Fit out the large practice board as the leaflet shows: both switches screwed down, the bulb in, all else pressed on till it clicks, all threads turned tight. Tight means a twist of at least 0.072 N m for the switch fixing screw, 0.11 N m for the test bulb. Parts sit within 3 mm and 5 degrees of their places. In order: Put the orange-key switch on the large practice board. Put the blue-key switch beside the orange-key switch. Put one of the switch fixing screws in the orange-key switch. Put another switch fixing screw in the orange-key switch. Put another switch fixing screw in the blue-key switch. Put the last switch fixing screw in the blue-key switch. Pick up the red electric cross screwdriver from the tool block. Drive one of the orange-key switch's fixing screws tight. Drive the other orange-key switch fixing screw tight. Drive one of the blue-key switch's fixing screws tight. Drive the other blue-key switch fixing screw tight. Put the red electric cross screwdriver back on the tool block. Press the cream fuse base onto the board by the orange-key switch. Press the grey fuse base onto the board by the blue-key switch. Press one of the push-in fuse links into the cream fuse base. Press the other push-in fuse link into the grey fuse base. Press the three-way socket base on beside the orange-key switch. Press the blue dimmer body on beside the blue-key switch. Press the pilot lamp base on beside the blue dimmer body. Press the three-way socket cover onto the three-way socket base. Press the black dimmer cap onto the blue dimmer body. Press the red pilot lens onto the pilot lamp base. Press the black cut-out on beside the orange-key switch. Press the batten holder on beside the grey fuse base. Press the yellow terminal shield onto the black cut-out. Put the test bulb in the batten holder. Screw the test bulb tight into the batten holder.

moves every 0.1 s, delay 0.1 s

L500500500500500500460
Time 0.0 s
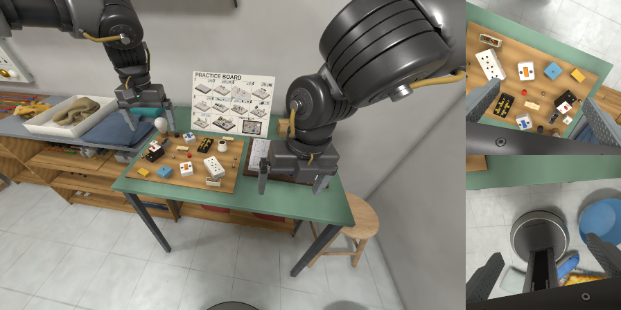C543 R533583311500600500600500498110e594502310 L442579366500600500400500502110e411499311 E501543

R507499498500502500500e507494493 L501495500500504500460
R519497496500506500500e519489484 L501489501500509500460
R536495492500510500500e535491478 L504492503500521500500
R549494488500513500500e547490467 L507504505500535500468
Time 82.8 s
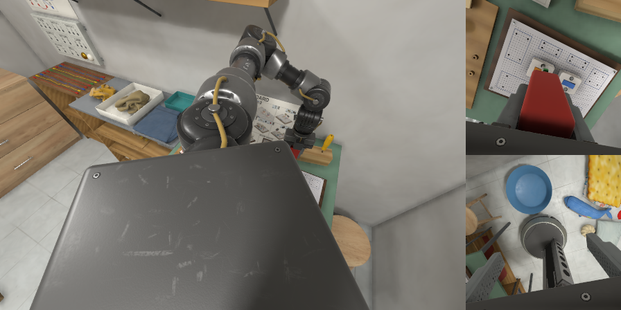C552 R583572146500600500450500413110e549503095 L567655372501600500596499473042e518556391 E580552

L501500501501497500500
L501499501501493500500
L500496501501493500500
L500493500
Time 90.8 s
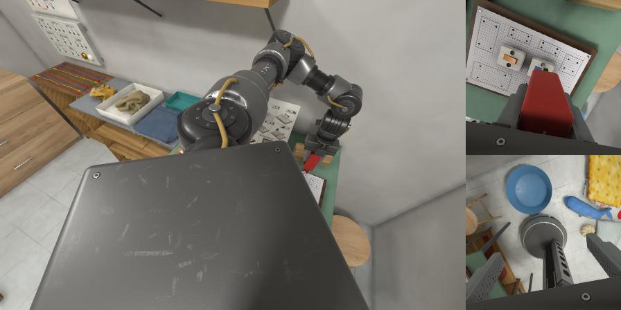C552 R583573146500600500450500413110e549503095 L585653363500600501595500469042e536556385 E580552

L499507501
hold
L499508501
L500508501
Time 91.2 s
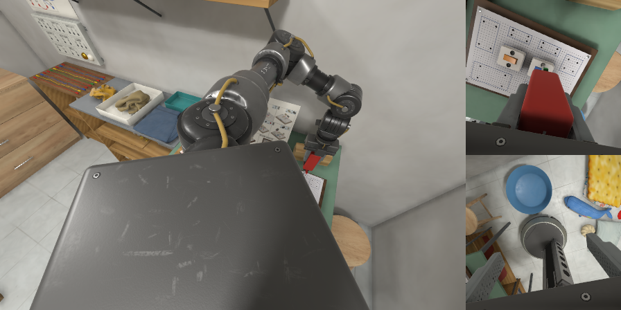C552 R583573146500600500450500413110e549503095 L585653363501600501595500469042e536557385 E580552

L500508501
hold
L499509501499501500500
hold
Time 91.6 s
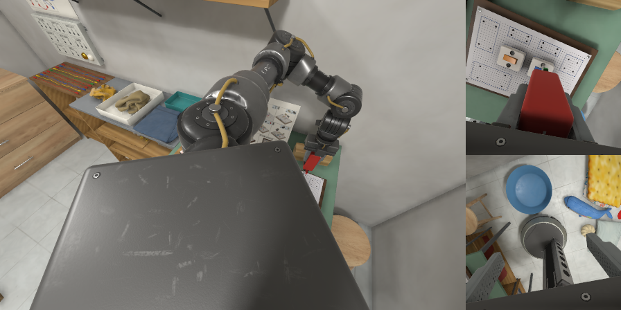C552 R583573146500600500450500413110e549503095 L585653363500600501595500469042e536557385 E580552

L499510501
hold
L500511501
hold
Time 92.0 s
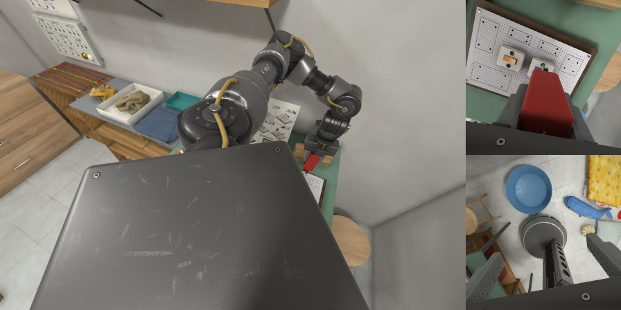C552 R583573147500600500450500413110e550503096 L586653363501600501595500468042e537557385 E580552

hold
hold
hold
L499510501499501500500
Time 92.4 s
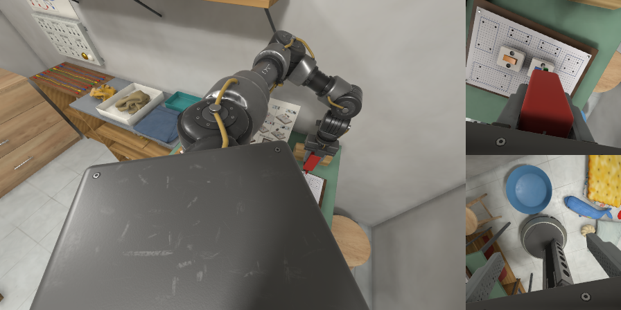C552 R583573147500600500450500413110e549503096 L586654363500600501595500468042e537557385 E580552

hold
hold
hold
hold
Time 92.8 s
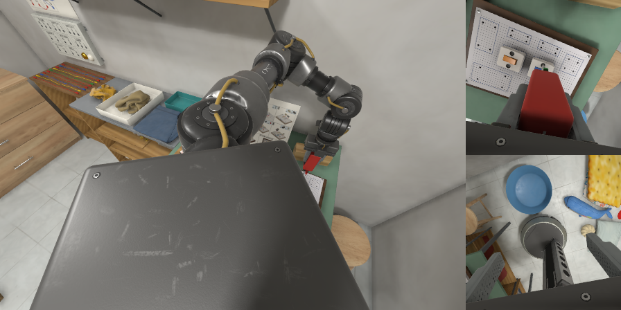C552 R583573146500600500450500413110e549503096 L586654363500600501595500467042e537557385 E580552

hold
hold
L501500502500500500500
hold
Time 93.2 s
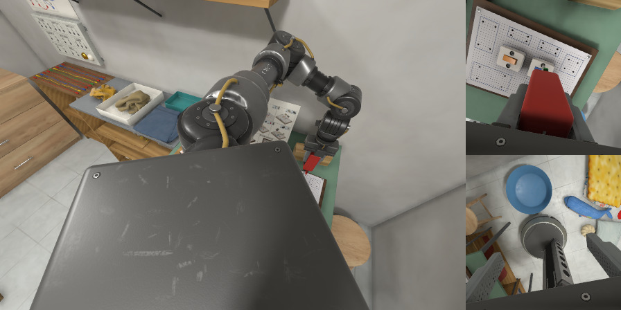C552 R583573147500600500450500413110e549503096 L586654363501600501595500469042e537557385 E580552

hold
hold
hold
L501500500501497500500
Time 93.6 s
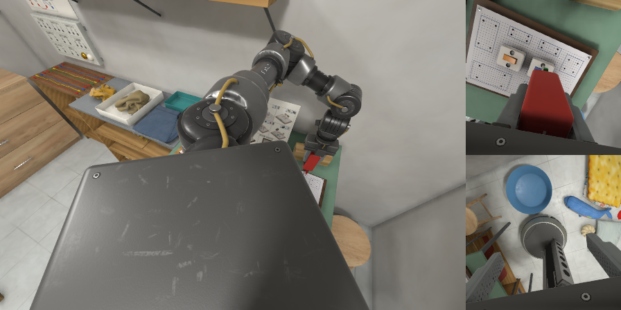C552 R583572146499600500450500413110e549503095 L585654363500600500595500470042e536557384 E580552

L501499500501493500500
L500496500
L499492500500498499500
L499489500
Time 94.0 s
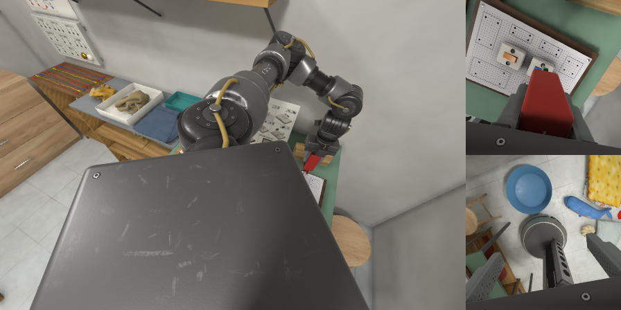C552 R583572146499600500450500413110e549503095 L585653362499600501597501476042e536557384 E580552

L499487501
L502482506
L507479516
L514484536500501500500
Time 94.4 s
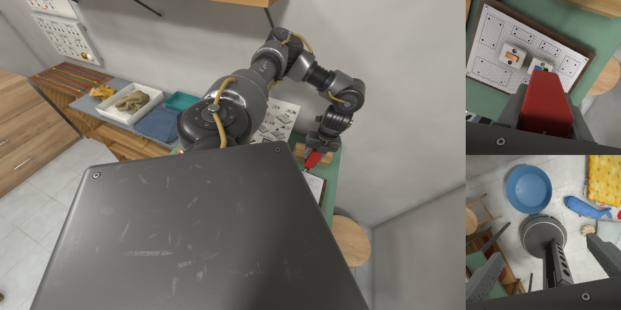C552 R583572146499600500450500413110e549503095 L586648364501600501597500476042e535554385 E580552

L521492554
L523499564501501500500
L524502565501502500500e525499489
L523503560
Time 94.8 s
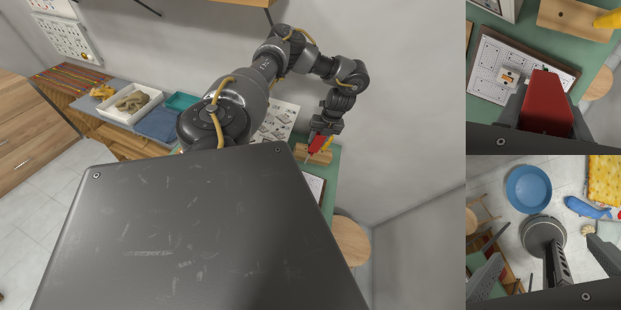C552 R583572146500600500450500413110e549503095 L593644383500600500597500475042e537553384 E580552

L522502554
L516502539502501500500
L511500526
L505499513
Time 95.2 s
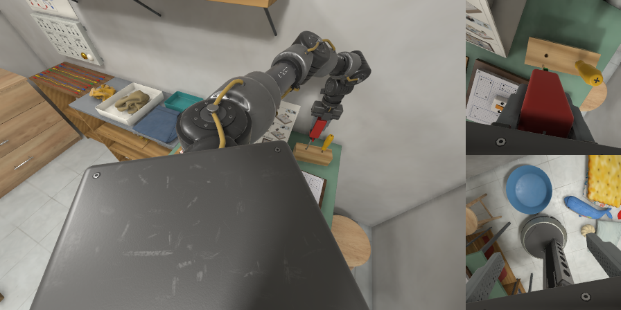C552 R583572146500600500450500413110e549503095 L601646405500600500596500473042e551556375 E580552

hold
hold
hold
hold
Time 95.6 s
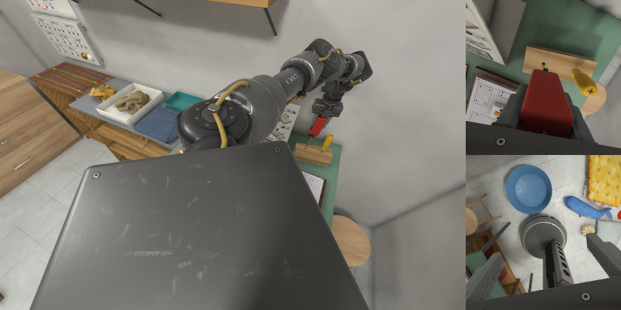C552 R583572146499600500450500413110e549503095 L603646409500600501596500473042e556558371 E580552

hold
L501498499
hold
hold
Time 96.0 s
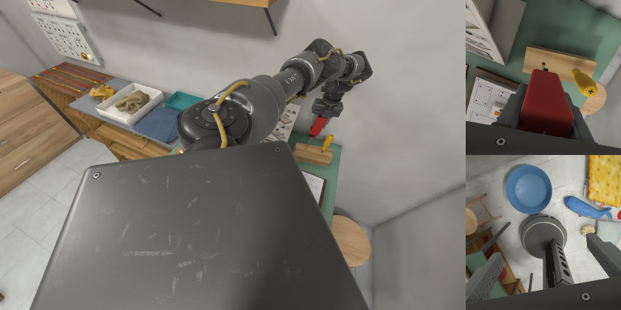C552 R583573146499600500450500413110e549503095 L603646409500600501596500473042e556558371 E580552

hold
L499505499
L499511499
L500513499
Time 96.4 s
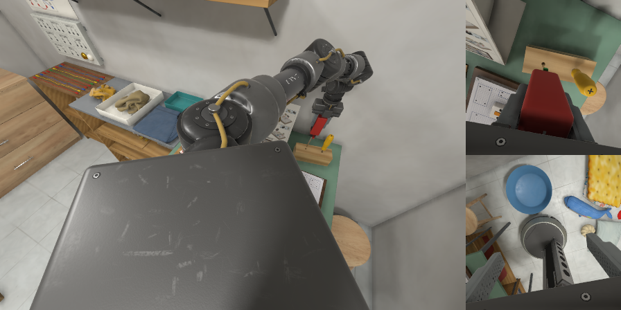C552 R583572146499600500450500413110e549503095 L603647409500600501596500473042e556558371 E580552

L500514499
L500518499e503511496
L500523500
L500524500
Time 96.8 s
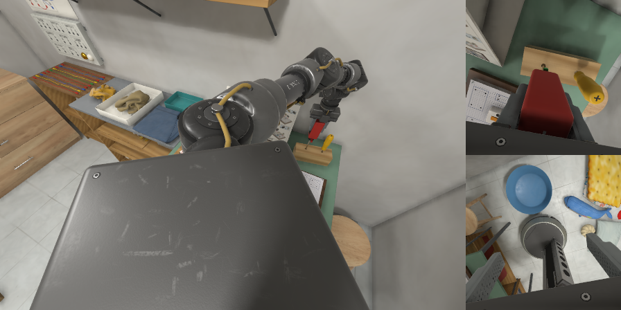C552 R583572146499600500450500413110e549503095 L603654408500600501596500473042e557563369 E580552

L500525499
L499521499
L499514500
L499505500
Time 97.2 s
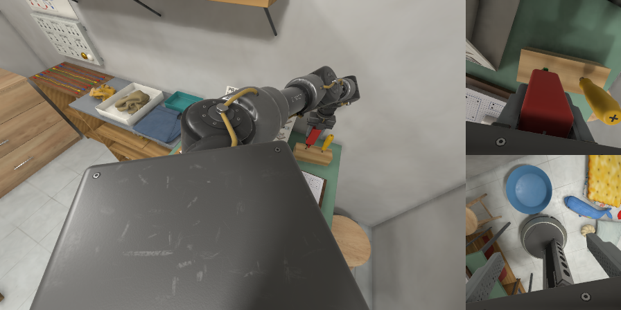C552 R583572146499600500450500413110e549503095 L603664408500600502596501473042e560572364 E580552

hold
hold
hold
L500501500500500500520
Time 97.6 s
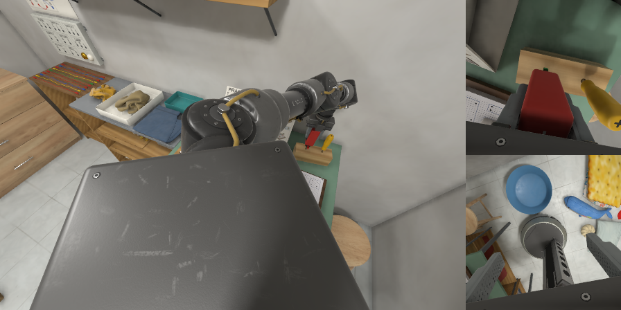C552 R583572146500600500450500413110e549503095 L603665409500600502596500473042e561574363 E580552

hold
hold
hold
L500499500
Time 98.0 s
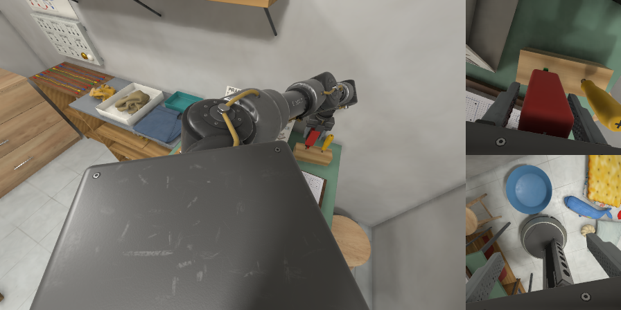C552 R583572146499600500450500413110e549503095 L603666409500600502596500473062e561574363 E580552

L500491499
L500480500
L500466500
L499458500
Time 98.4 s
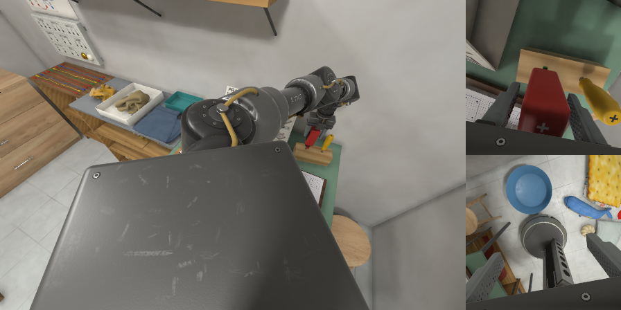C552 R583572146499600500450500413110e549503095 L603662408500600502596500473062e560570366 E580552

L499458500
L498464499499500500506
L496470495
L490477489
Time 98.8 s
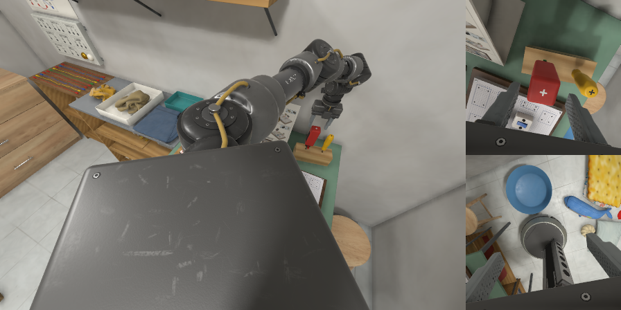C552 R583572146499600500450500413110e549503095 L603645408501600502596500473062e555557372 E580552

L478490479500501501500
L468501469500502500500
L460510463500502500500
L455517459499502500500
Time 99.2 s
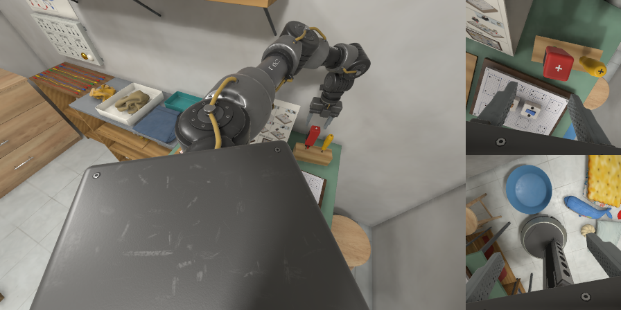C552 R583572146499600500450500413110e549503095 L595640400500600502596500471068e539551383 E580552

L453521459499502500500
L451523460499502500500
L450524462499502500500
L447524464499502501500
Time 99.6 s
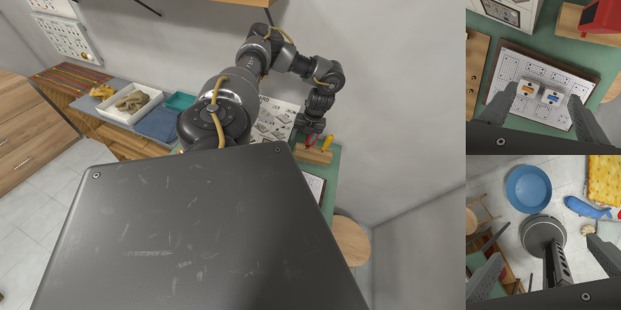C552 R583572146499600500450500413110e549503095 L576648384501600502595500468068e520554390 E580552

L445524465498502501500
L444524467499502500500
L444524470499502500500
L444523472499502500500
